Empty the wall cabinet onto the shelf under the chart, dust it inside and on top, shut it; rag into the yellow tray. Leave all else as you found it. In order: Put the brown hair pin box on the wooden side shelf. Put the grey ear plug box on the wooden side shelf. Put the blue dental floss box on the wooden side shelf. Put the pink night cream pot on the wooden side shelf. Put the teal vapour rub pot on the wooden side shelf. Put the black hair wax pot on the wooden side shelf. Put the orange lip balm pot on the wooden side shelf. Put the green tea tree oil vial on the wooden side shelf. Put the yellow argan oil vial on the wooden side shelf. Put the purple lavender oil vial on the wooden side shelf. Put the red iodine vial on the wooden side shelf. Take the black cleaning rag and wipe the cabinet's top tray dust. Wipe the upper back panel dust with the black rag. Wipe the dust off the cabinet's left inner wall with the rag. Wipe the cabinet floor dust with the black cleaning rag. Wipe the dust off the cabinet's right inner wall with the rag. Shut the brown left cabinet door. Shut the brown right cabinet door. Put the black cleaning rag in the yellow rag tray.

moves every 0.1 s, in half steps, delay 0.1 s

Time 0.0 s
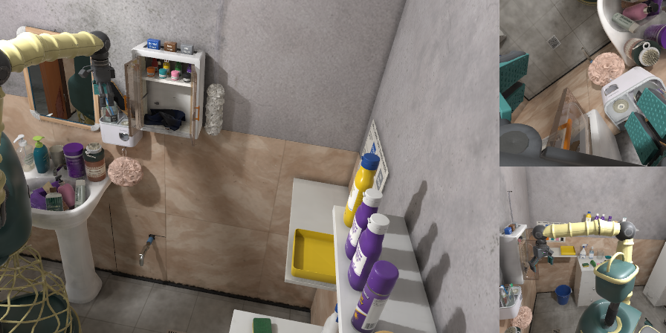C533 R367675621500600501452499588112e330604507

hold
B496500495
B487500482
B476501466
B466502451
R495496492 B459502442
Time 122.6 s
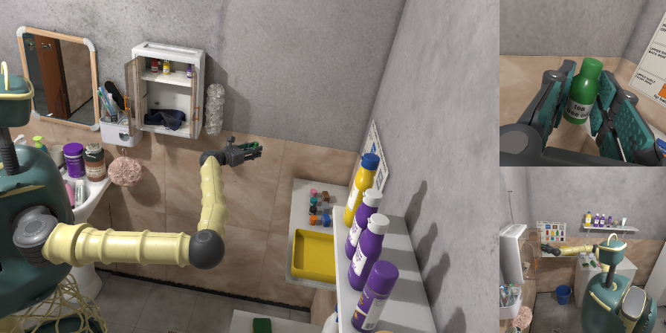C533 R528716615581505558558500418028e486712462

R591558514500522500500
R588558514500524500500
R586558515500522500500
R586560515500522500500
R586562511500522500500e501542567
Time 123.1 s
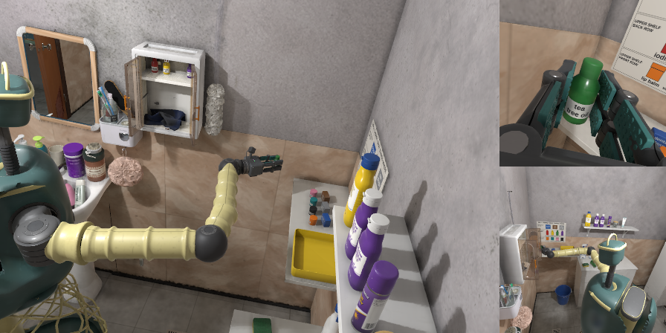C533 R554733618592505540540500408028e488720477

R584566512500522500500
R583566513500522500500
R580566512500522500500
R574568511500520500500
R556564509500516500500
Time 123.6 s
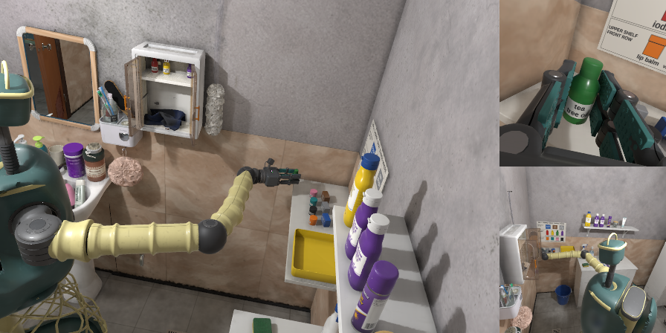C533 R578751621598506520520500402028e487730496

R537556505500510500500
R517544503
R504532502500502500500
R497522502
R497514502
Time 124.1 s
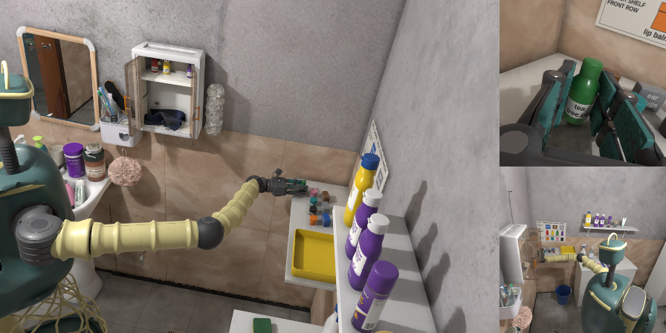C533 R587765622599505511511500401028e484738507

R498508501
R500502500500500500514
hold
hold
hold
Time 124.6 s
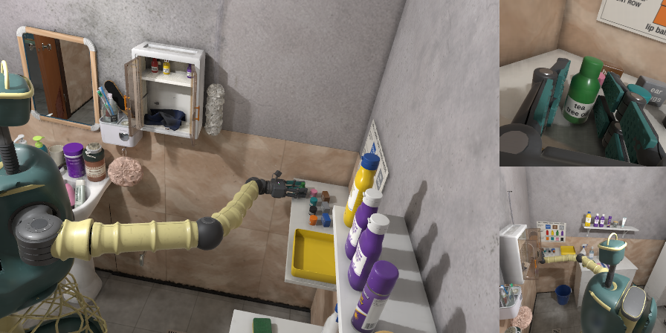C533 R587767622599505511511500401042e484739507

hold
R498498501
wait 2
R487494499
R472490497
R448480494500498500500
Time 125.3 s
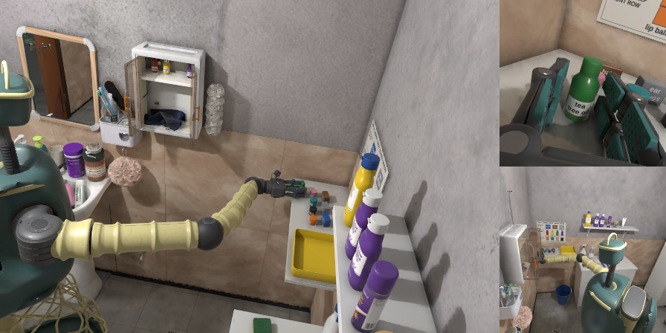C533 R585767622599505511511500401042e484739507

R428470492500496500497
R424448490500492500500
R425430492500486500497e512468437
R425422492500482500500
R425422492500480500500
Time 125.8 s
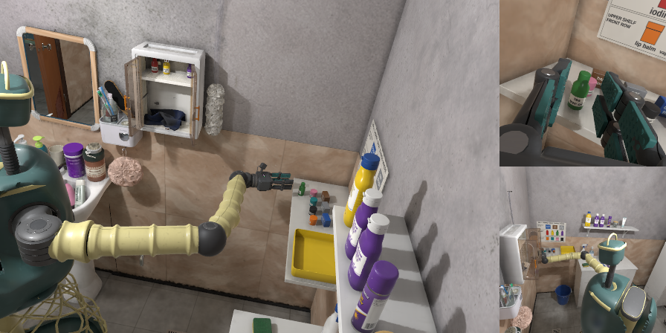C533 R566754620598506520520500402038e487733494

R422422491500478500500
R417428490498478501500
R412432491498478501500
R410436490500478500503
R410438490500480500500
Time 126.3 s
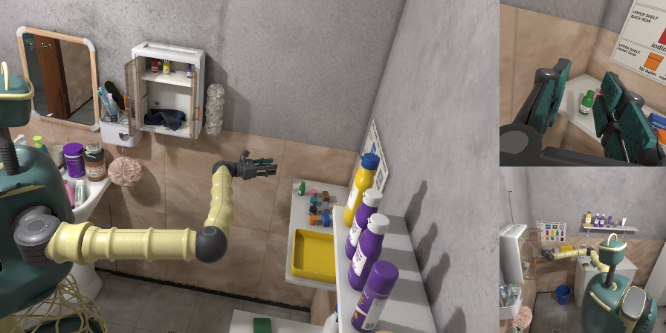C533 R543735617592506539539500408038e488722477

R409438488498480501497
R409440488498478501500
R409440488500478500500
R409440488500478500500
R407438489498478501500e492474462
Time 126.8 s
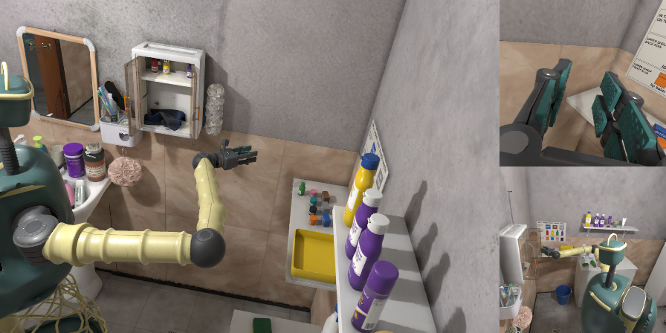C533 R518719614582507556556500417036e486713464

R407440489498478501500
R409442488500478500500
R409440488500478500500
R407440489498478501500
R407438489498478501500
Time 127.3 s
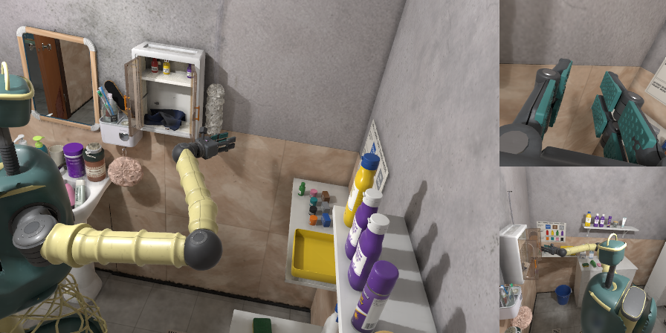C533 R493703611570508571572500430036e484705454

R407438489500478500500
R409440488500478500500
R407440489498478501500
R404438489498478501500e487466484
R406440488498478501500
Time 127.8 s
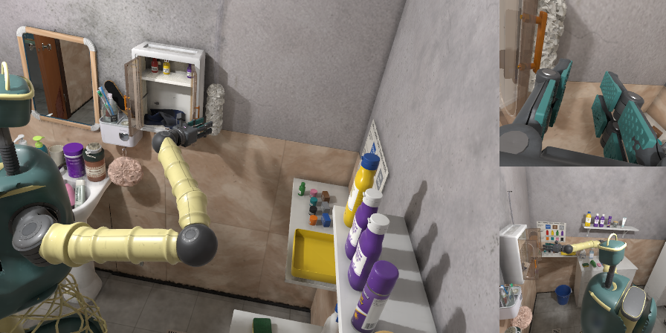C533 R468686607554509584584500446036e480695448

R407440489500478500500
R409440488500478500500
R407440489498478501500
R406440488498478501500
R405440490500478500500
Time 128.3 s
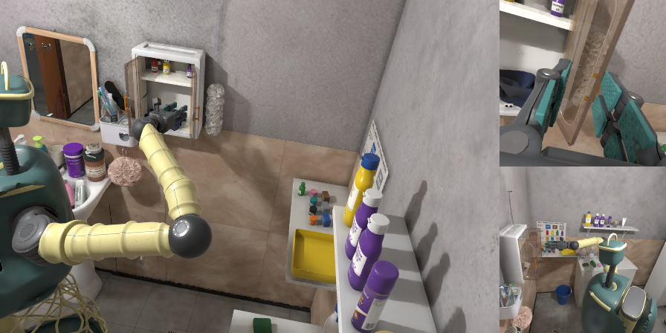C533 R442670604536510593593500464036e476684445

R410442497500478500500e487464509
R414444515498478501500e490462528
R424450538498480501500
R441462567500486500500
R464474591500490500500
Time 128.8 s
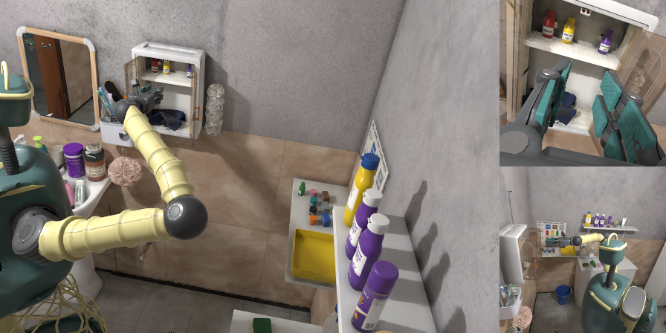C533 R419655609518510598598500482036e472673451

R484486604
R498496606
R504500608e501500604
R508500607
R511500600502500499500
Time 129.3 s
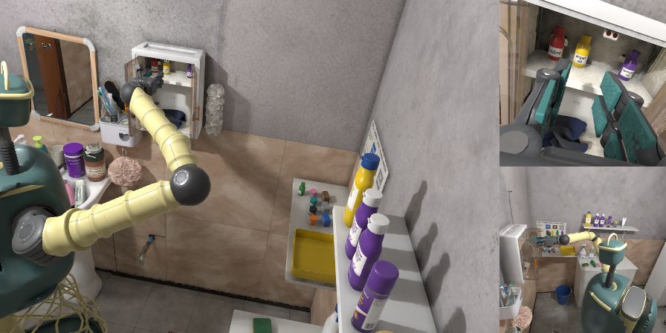C533 R417653637515511598599500485036e471666478

R509500587
R507500562
R505500537
R505500516
R502500503
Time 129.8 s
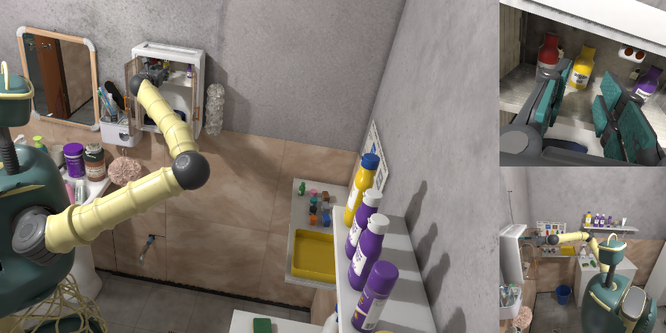C533 R419653655515511598599500485036e469666496

hold
hold
R500500512
R503500527
R504502543
R506504553
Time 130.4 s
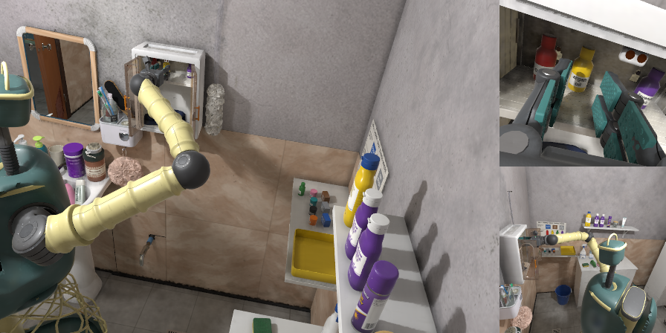C533 R419653658515510598599500485036e469666499

R505504552
R506502546
R505502537
R503502527
R500500514
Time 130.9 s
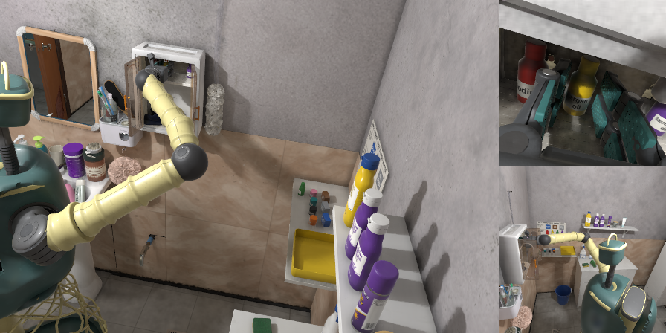C533 R421653671515510598599500485036e467667509

hold
hold
R502498499500500500486
hold
R500500500
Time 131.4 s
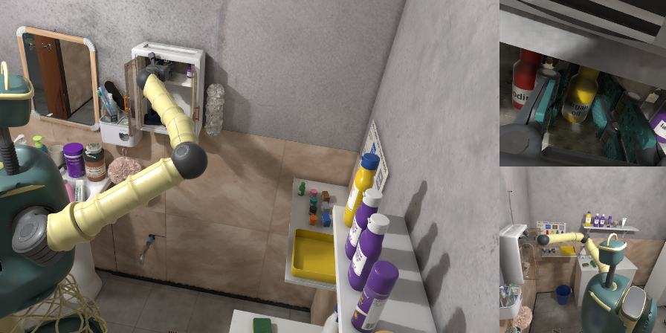C533 R422653673515510598599500485032e466667511

hold
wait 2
R498494494
R496490483
R493490464
R491496446
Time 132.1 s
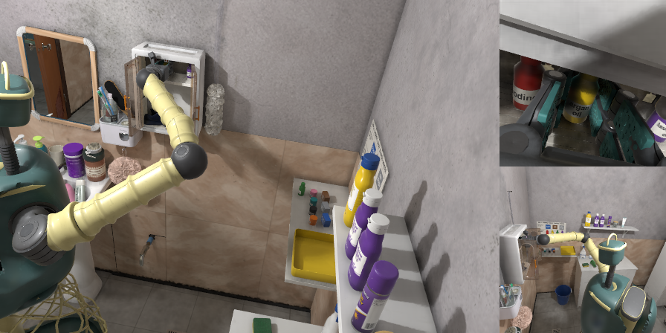C533 R422652671515510598599500485028e466666509

R490500430
R489500421
R488500417
R487500418e513504432
R488500424
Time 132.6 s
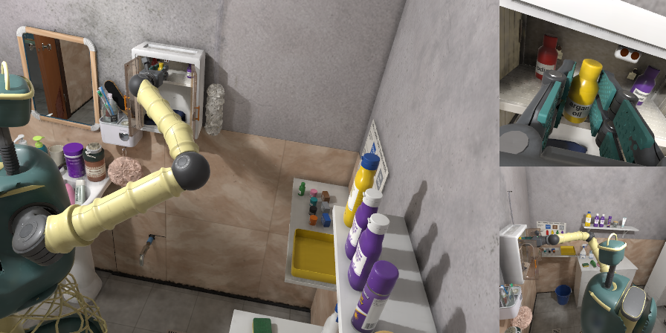C533 R419652652515510598599500485028e469666493

R489500433
R491500451
R493500471
R498500489
hold
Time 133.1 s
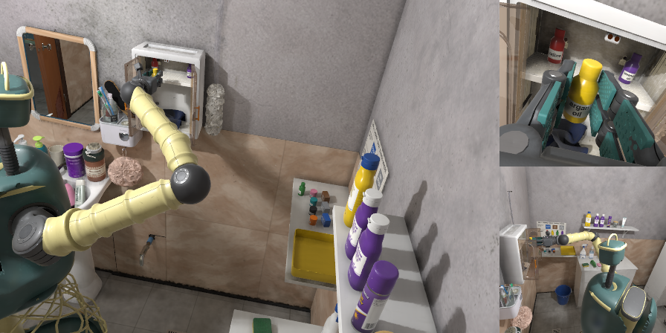C533 R416652636515510598599500485028e471666479

hold
hold
R497498488
R499500472
R504502445
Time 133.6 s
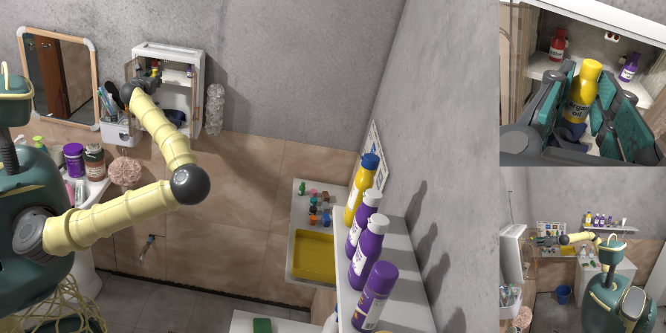C533 R416652634515510598599500485028e471666478

R512506423500502500500
R527514413500506500500
R542524415498508501500
R561538433498512501500e511542421
R578548451500518500500e514548441
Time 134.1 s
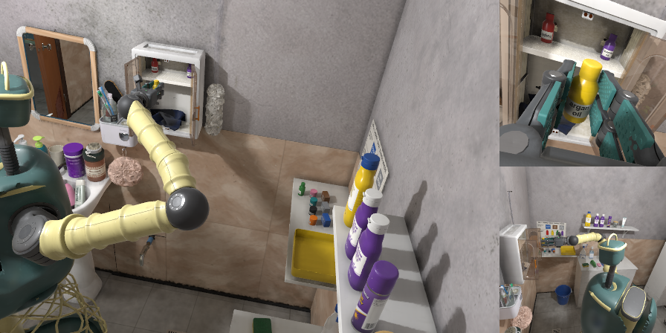C533 R423656613520510598598500480028e472671458

R587554476500520500500e514546462
R590554491500520500500
R592556497498522501500
R591554500498522501500
R593556499500522500500
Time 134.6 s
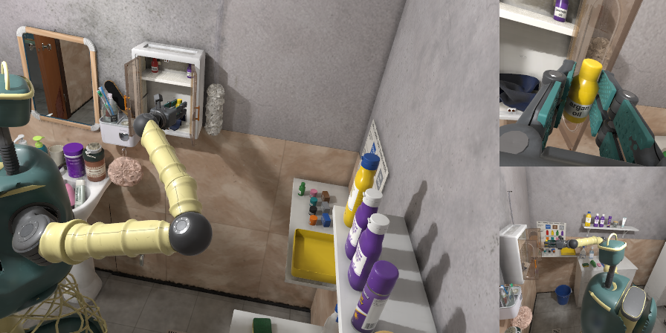C533 R447671607537511592593501462028e476683447

R591556500500520500500
R591556500499520498500
R590554498500522500500
R590552498500522500500e513540506
R591554500500522500500
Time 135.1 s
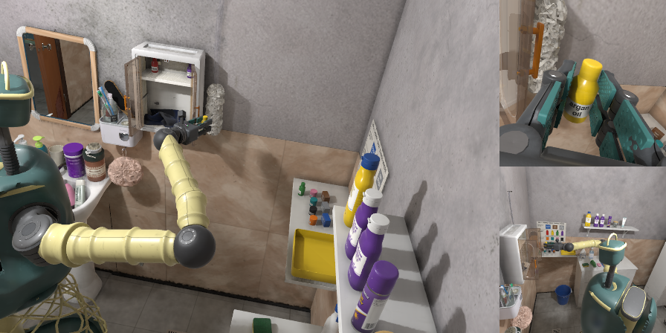C533 R473686606555511583584500445028e479693445

R591556500500520500500
R588556500500520500500
R590554498500522500500
R590554498500522500500
R591554500500520500500
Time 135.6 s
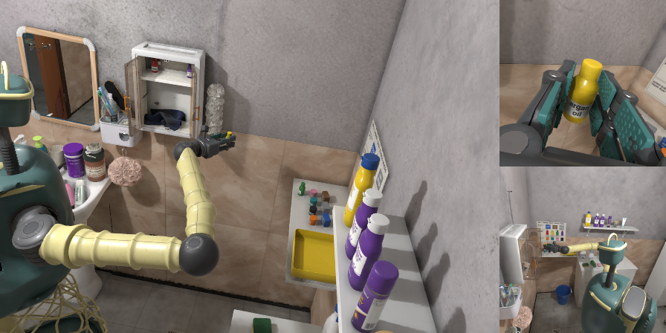C533 R499702605570511571571500430028e482703447

R588554500502520499500
R590556498500522500500
R590554498500522500500
R590554498500520500500e509532525
R588554500500520500500e510534529
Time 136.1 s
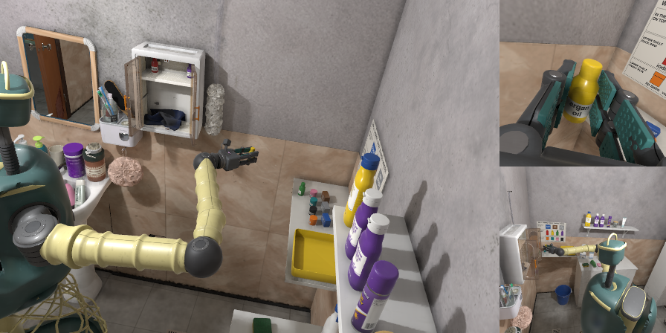C533 R524717605582511556556500417028e484710452

R588554500500520500500
R590554498500522500500
R588554500500522500500
R587556501499520498500
R588558500500520500500
